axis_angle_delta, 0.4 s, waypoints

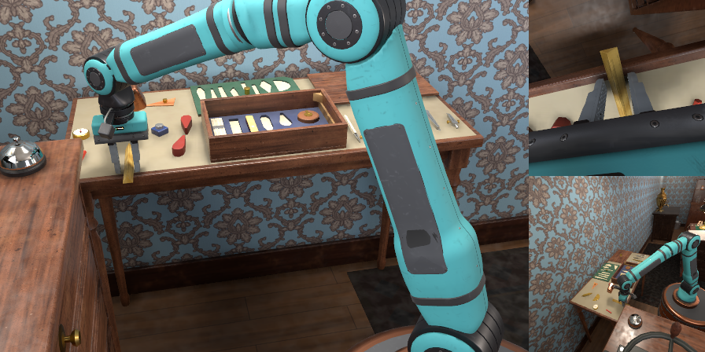R 714 363 17, 0 -1 -100, 36 93 -1, 31. Camera -411 651 688, 74 -42 -53, -50 -87 -2

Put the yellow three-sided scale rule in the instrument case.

position: -3.0 1.1 -0.1; rotation: 0.81 -0.59 -0.02 0.1
